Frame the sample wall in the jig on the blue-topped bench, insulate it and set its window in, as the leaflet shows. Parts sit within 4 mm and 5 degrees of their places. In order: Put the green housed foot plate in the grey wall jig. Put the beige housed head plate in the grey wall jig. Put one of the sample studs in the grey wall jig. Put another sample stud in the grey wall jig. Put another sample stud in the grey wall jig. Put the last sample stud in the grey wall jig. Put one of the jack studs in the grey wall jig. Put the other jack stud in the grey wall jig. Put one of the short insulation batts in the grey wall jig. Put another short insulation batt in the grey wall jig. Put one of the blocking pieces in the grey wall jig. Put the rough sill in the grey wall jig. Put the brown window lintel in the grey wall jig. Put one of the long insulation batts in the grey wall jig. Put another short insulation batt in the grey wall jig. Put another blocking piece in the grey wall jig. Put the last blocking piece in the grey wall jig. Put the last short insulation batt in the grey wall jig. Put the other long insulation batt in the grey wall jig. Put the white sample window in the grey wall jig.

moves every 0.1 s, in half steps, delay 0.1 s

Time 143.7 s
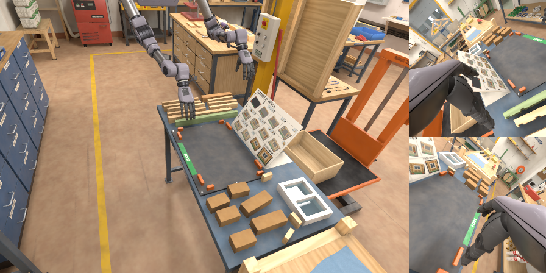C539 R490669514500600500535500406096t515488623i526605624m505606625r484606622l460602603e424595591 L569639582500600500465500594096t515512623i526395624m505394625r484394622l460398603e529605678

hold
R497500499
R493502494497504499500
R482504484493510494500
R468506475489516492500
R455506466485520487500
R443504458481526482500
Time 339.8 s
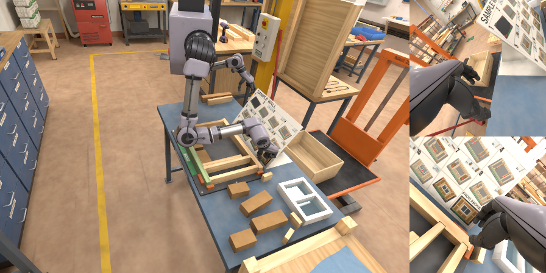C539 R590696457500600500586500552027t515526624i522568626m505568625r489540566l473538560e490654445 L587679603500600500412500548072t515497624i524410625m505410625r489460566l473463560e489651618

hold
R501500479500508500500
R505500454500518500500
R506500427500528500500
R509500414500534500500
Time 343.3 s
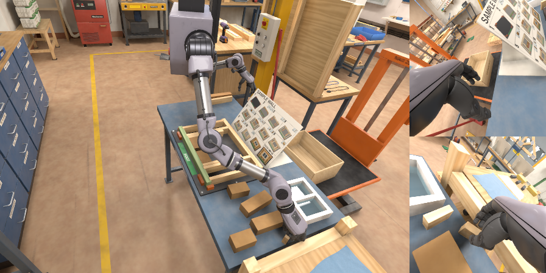C539 R600709363500600500573500431027t515526624i522568626m505568625r489540566l473538560e513638418 L587679603500600500412500548072t515497624i524410625m505410625r489460566l473463560e489651618

Rm500501500
hold
Rm500502501
Rt500502500i500497500m500500501
Rt500506500i499494500m500496501
Ri499494500m500495500
R500500500t500505500i499494500m500494500
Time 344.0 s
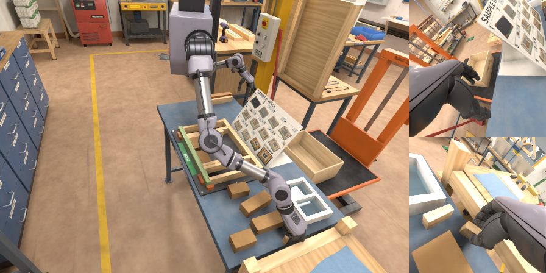C539 R600710363500600500573500431023t515528625i522565626m505566626r489540566l473538560e513638419 L587679603500600500412500548072t515497624i524410625m505410625r489460566l473463560e489651619

Ri500495500m500494500
Rt501511497i500494498m500495498r500500499l500500499
R500498500t502522492i499490496m500492495r500500497l500500497
R500484500t503525491i499490496m500491495
R500462500t502521492m500492495r500500497l500500497
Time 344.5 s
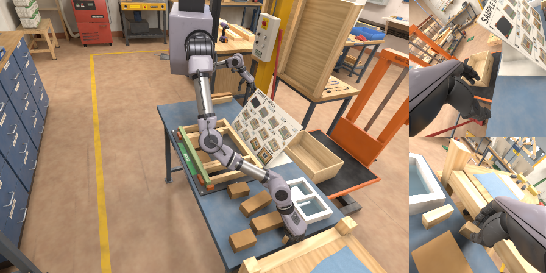C539 R600710363500600500573500431015t515531624i522561626m505561625r489540565l473538558e513638418 L587679603500600500412500548072t515497624i524410625m505410625r489460566l473463560e489651619

R499440498t502519493i499489496m500491496r500500497l500500498
R498430501r500500497l500500498
R498428519t502520493r500500497l500500498
R496438539500502500500
R491460570500504500500t503521492i499488496m500490496r500501497l500501498
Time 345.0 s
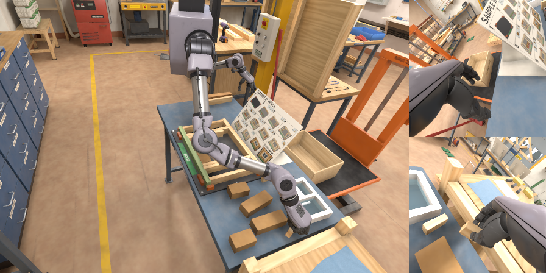C539 R599697363500600500573500431014t515532624i522561625m505561625r489540561l473538555e506632411 L587679603500600500412500548072t515497624i524410625m505410625r489460566l473463560e489651619

R486482593502504499500
R485496606503504501500
R484500609503504501500r500501499l500501498
R485500606500506500500
R485502604500506500500
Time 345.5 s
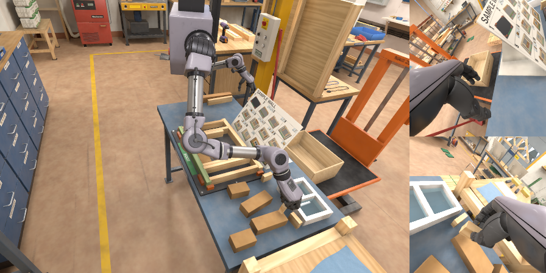C539 R596689385500600500570500429014t515533624i522561625m505562625r488541557l473539553e496636414 L587679603500600500412500548072t515497624i524410625m505410625r489460566l473463560e489651618

R486502608503504501500r500501499l500501499
R488502607503504501500
R486500608501506502500
R485502606
R488502587500504500500
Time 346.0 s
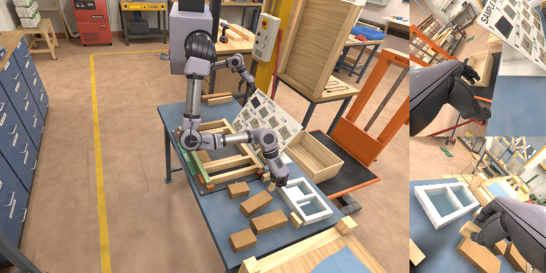C539 R592689416500600500566500425014t515533624i522561625m505562625r488543556l472540550e493651438 L587679602500600500412500548072t515497624i524410625m505410625r489460566l473463560e489651618

R491500561
R496500535
hold
R500500500501500502500
R499500498
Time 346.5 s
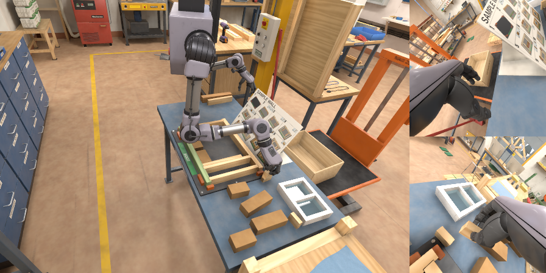C539 R590689430500600500565500424014t515533624i522561625m505562625r488543556l472540550e493657456 L587679603500600500412500548072t515497624i524410625m505410625r489460566l473463560e489651618

hold
hold
B497504497
B491512491
B485522485
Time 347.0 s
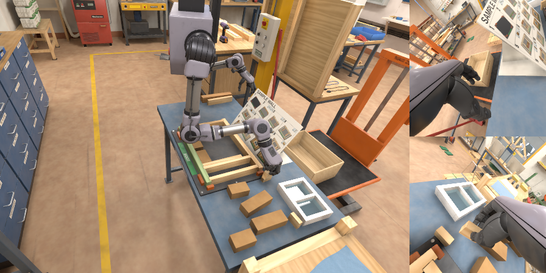C539 R589689430500600500565500424014t515533624i522561625m505562625r488543556l472540550e493657456 L587679602500600500412500548072t515497624i524410625m505410625r489460566l473463560e489651619

B479531479
B474539473
B470545469
B467550466
B464554462
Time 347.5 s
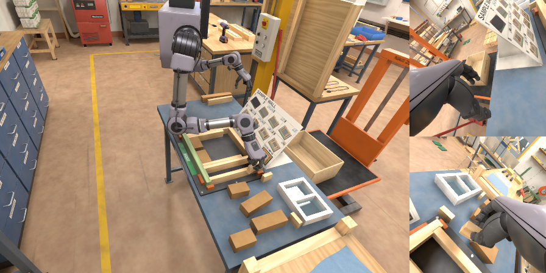C539 R569689439500600500558500419014t515533624i522561625m505562625r488543556l472540550e475657473 L581679611500600500417500555072t515497624i524410625m505410625r489460566l473463560e485651635

B463557460
B463557461
B464556462
Rt504520493 B465554462
B466551464
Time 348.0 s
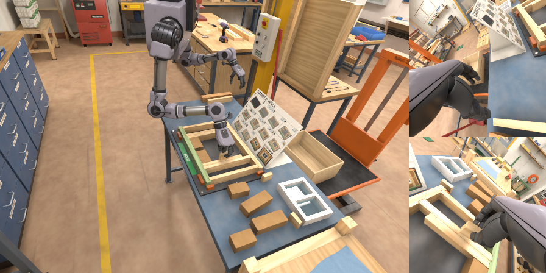C539 R539689457500600500547500412014t515533624i522561625m505562625r488543556l472540550e448657505 L574679626500600500424500566072t515497624i524410625m505410625r489460566l473463560e481651665

B469546468
B474539473
B479532478
B485523484
B490514490
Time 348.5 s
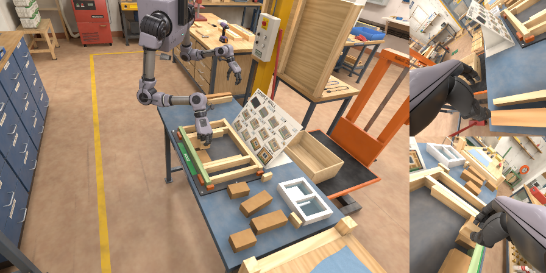C539 R513689478500600500536501407014t516532624i522561626m505561625r488543556l472540550e431657533 L569679641500600500433500574072t515497624i524410625m505410625r489460566l473463560e481651688

hold
Rt502520493m500492496
hold
hold
hold
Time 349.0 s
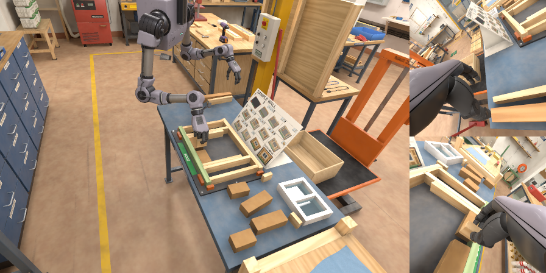C539 R510689480500600500534500406014t516532624i522561626m505561625r488543556l472540550e429657537 L568679642500600500435500576072t515497624i524410625m505410625r489460566l473463560e482651692

hold
R500502500
R497510504498498501500
R494518507497496499500
R494524507497494499500
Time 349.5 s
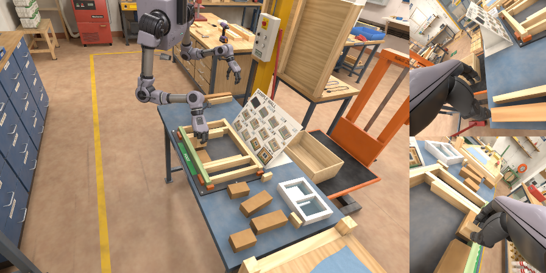C539 R510690480499600500534500406014t515532624i522561626m505561625r488543556l472540550e428657538 L568679643500600500435500576072t515497624i524410625m505410625r489460566l473463560e482651692

R494524507497496499500
R495518504497498499500
R498512501
R500514500
R500518500
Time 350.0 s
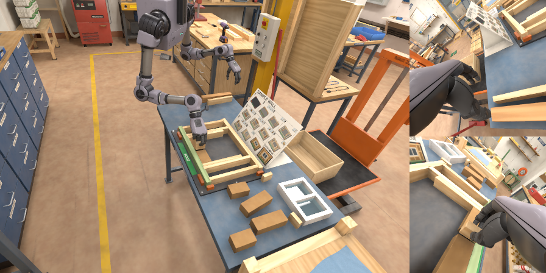C539 R509695482500600498537498407014t515532624i522561626m505561625r488543556l472540550e426657541 L568679643500600500435500576072t515497624i524410625m505410625r489460566l473463560e482651692

R500522500
R499524498
R498524501
R498522501
R497518499
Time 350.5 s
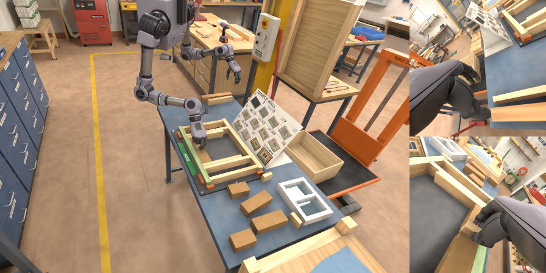C539 R509701482500600498537498407014t515532624i522561626m505561625r488543556l472540550e426657542 L568679643500600500435500576072t515497624i524410625m505410625r489460566l473463560e482651692

R499512498
R500506500
R500502500
hold
hold
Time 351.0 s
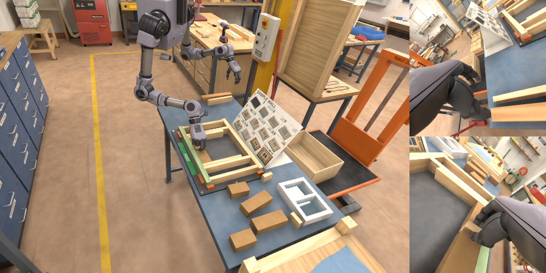C539 R508704481500600498537498407014t515532624i522561626m505561625r488543556l472540550e426657542 L568679643500600500435500576072t515497624i524410625m505410625r489460566l473463560e482651692

R500502500t501510497i500494498m500496498
R499502498t499500500i500499500m500499500
Rt500499500i500501500m500501500
hold
Rt500499500i500501500m500501500
Ri500501500m500501500
R500494500t500495500i500505500m500505500
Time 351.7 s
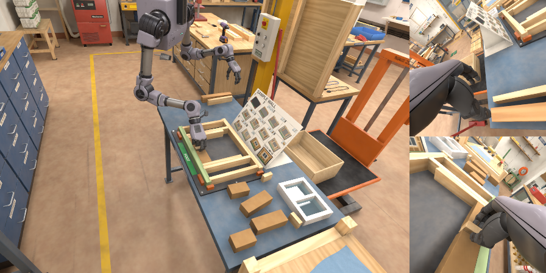C539 R508704481500600498537498407018t515531624i522564626m505563625r488543556l472540550e426657542 L568679643500600500435500576072t515497624i524410625m505410625r489460566l473463560e482651692

R498482501t500493500i501506499m500505499r500498505l500499504
R500468500503500501500i500504499m500504500r500499505l501498506
R502464499504500500500t500498500i500501500m500501500r500499505l501498506
R502474499r500499505l500499504
Rr500499505l500500503
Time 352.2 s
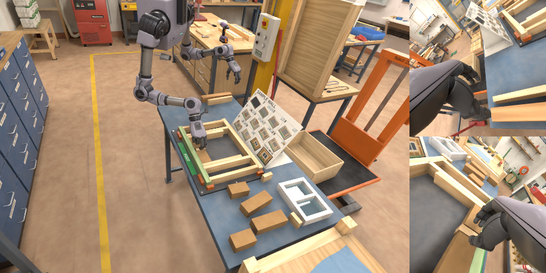C539 R508698481500600499537499407029t515524624i522569625m505569625r488541561l473538556e425657540 L568679643500600500435500576072t515497624i524410625m505410625r489460566l473463560e482651692

Rl500500502
hold
hold
Rl500500501
R509504505508500503500
R522508514519500507500
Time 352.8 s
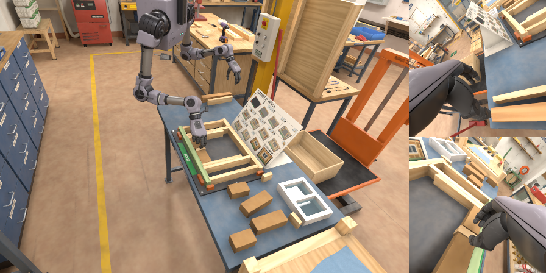C539 R508697481500600500537500407029t515525624i522569626m505568625r489540566l473538559e425656540 L568679643500600500435500576072t515497624i524410625m505410625r489460566l473463560e482651692

R533510520525500511500
R535512523527500511500
R533512524527500511500
R533514524527500511500
R528514518521500508500
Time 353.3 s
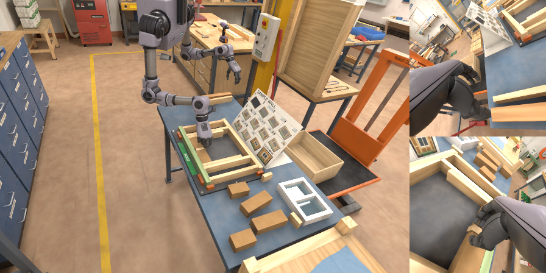C539 R515700487492597521536522409029t515525624i522569626m505568625r489540566l473538560e438657537 L568679643500600500435500576072t515497624i524410625m505410625r489460566l473463560e482651692

R515516508511500504500
R501518502
R498520501
R497516499
R495508498
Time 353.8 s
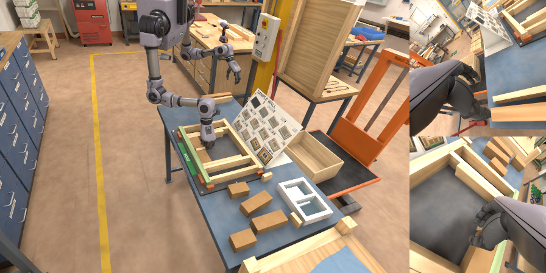C539 R519704490488594530535533412029t515525624i522569626m505568625r489540566l473538560e444657536 L568679643500600500435500576072t515497624i524410625m505410625r489460566l473463560e482651692

R492502497
R492500497
R494498496
R494498496
R494500496
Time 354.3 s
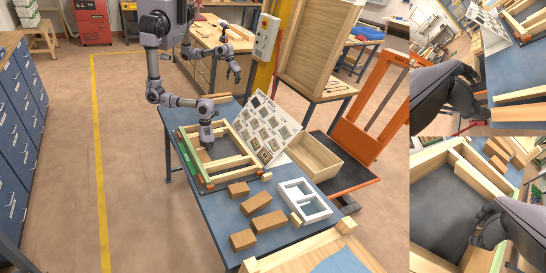C539 R517705490488595530535533412029t515525624i522569626m505568625r489540566l473538560e442657536 L568679643500600500435500576072t515497624i524410625m505410625r489460566l473463560e482651692

hold
R500500500
R504498503
R505488502
R505472502
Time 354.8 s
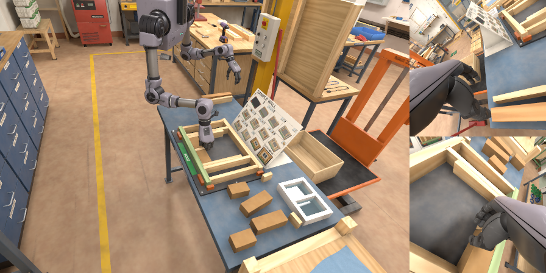C539 R517705489488595530535532412029t515525624i522569626m505568625r489540566l473538560e442657536 L568679643500600500435500576072t515497624i524410625m505410625r489460566l473463560e482651692

R502460499
R500456500
R500466500
hold
hold
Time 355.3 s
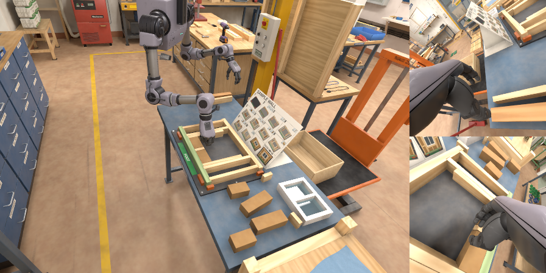C539 R517696490488595530535532412029t515525624i522569626m505568625r489540566l473538560e443657534 L568679643500600500435500576072t515497624i524410625m505410625r489460566l473463560e482651692

hold
R502494504501492497500 L485512492500506500500t500496500i500503500m500503500
R502486508499482494500 L469526481500514500500t500493500i499507500m500507500
R499480512498474490500 L453542469500520500500t500490500i499510500m500510500
R500476515496468486500 L441550463500524500500t500489500i499511500m500511500
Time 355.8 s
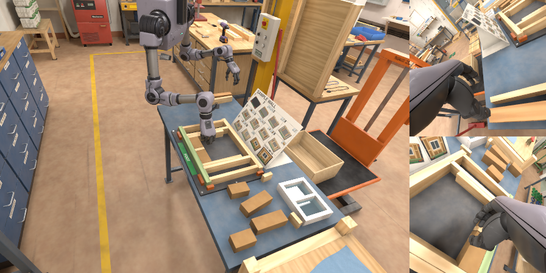C539 R518695490488595530539532414029t515525624i522569626m505568625r489540566l473538560e442657534 L566680642500600500437500578068t515495624i524412625m505412625r489460566l473463560e479652690

R502474514496466486500 L440554462500526500500t500489500i499511500m500511500
R502476514496464486500 L444556464500526500500t500490500i499511500m500511500
R502480514495464489500 L453552471500522500500t500491500i500505500m500505500
R501482517495466489500 L464548479500516500500t500497500i500505500m500505500
R503484516497464488500 L482540489t500497500
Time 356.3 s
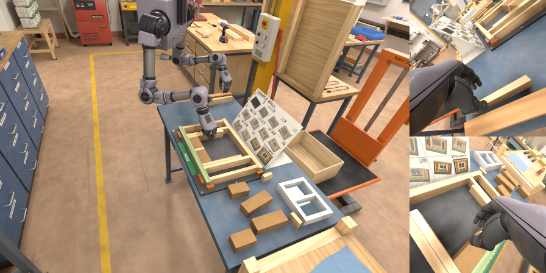C539 R518688494491597522569522431029t515525624i522569626m505568625r489540566l473538560e434656533 L550695631500600500457500590033t515478625i523430625m505429626r489460566l473463560e465656675

R502488514497464488500 L494532496t500498499m500503499
R502488514496464491500 L499518498t500492498i500505499m500505498r500500498l500499498
R501488517494464492500 Lt500501500i500501500m500501500r500501500l500499500
R501488517494464492500 Lt500498500i500502500m500501500r500500499
R501488517496464491500 Lt500502501i500498500m500498501r500500501l500500501
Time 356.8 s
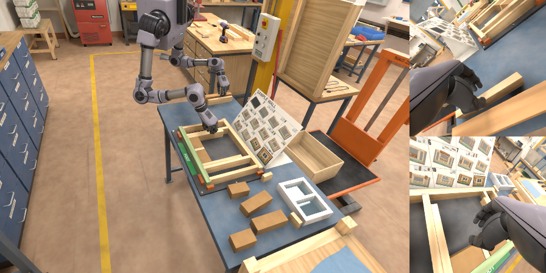C539 R519685498494599514589512456029t515525624i522569626m505568625r489540566l473538560e427655530 L548702630500600500460500592022t515472623i522435625m505434624r489460565l473462558e463656672

R503486516496464491500
R503488516494464492500 Li500498500
R502488514493464494500
R500488515493464494500
R502486514493464494500
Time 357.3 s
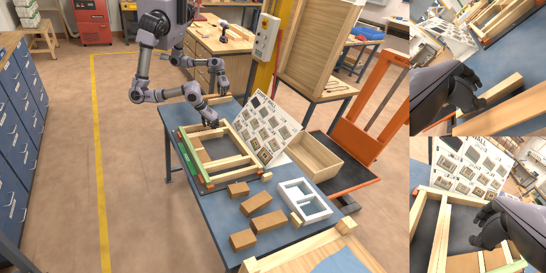C539 R519681502497600507599504488029t515525624i522569626m505568625r489540566l473538560e422653525 L548702630500600500460500592026t515474624i522432625m505433625r489460566l473462559e463656672

R502488514494464496500
R503490512496470495500
R502492510496478497500
hold
R501498502500496500500 L501500502
